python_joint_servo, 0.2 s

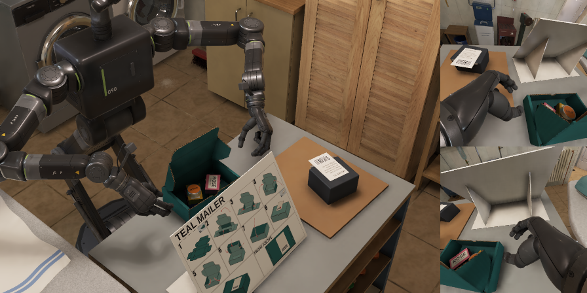R joints 75 64 -78 111 69 -41 81, 513 -177 992, 5 70 -71, 97 -19 -12, 40, tips 16 19 124, 23 74 126, 6 74 125, -10 40 66, -22 39 59. L joints 77 62 -79 109 72 -41 78, 519 169 993, 2 -70 -72, -98 -15 12, 40, tips 15 -19 124, 23 -74 126, 6 -74 125, -10 -40 66, -21 -39 60. Torso joints 301. Base. Camera 1538 -876 2279, -56 50 -66, 68 73 -1
right.servo_j([1.307, 1.117, -1.355, 1.940, 1.209, -0.717, 1.413])
right.gripper.move(0.040)
right.move_thumb(0.016, 0.019, 0.124)
right.move_index(0.023, 0.074, 0.126)
right.move_middle(0.006, 0.074, 0.125)
right.move_ring(-0.010, 0.040, 0.066)
right.move_little(-0.022, 0.039, 0.059)
left.servo_j([1.340, 1.086, -1.385, 1.905, 1.254, -0.709, 1.357])
left.gripper.move(0.040)
left.move_thumb(0.015, -0.019, 0.124)
left.move_index(0.023, -0.074, 0.126)
left.move_middle(0.006, -0.074, 0.125)
left.move_ring(-0.010, -0.040, 0.066)
left.move_little(-0.021, -0.039, 0.060)
torso.move(0.301)
base.move(0.000, 0.000, 0.000)

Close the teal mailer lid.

right.servo_j([1.301, 1.129, -1.338, 1.979, 1.203, -0.757, 1.558])
right.gripper.move(0.049)
right.move_thumb(0.015, 0.014, 0.124)
right.move_index(0.023, 0.079, 0.126)
right.move_middle(0.006, 0.079, 0.125)
right.move_little(-0.021, 0.040, 0.059)
left.servo_j([1.338, 1.096, -1.370, 1.941, 1.247, -0.752, 1.503])
left.gripper.move(0.049)
left.move_thumb(0.015, -0.014, 0.124)
left.move_index(0.024, -0.079, 0.125)
left.move_middle(0.006, -0.079, 0.125)
